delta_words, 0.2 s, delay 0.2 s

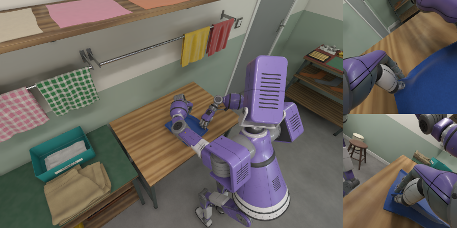R 276 1010 755, -11 96 -25, -70 -25 -67, 2, tips 14 38 125, 21 55 126, 4 55 125, -13 56 122. L 150 1007 894, -5 100 -4, -73 -7 -69, 6, tips 14 -37 124, 21 -58 125, 4 -59 125, -13 -57 122. Base. Camera 1052, 2 75 66, 100 -2 0

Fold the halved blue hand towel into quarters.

R right 3 up 3 away 2 tipaway 4 tipright 2 open 12t501496500i500505499m500505500r500504500 L right 4 up 2 away 2 tipaway 1 tipright 1 open 15t501508501i499495501m500495501r500493500 B500500500
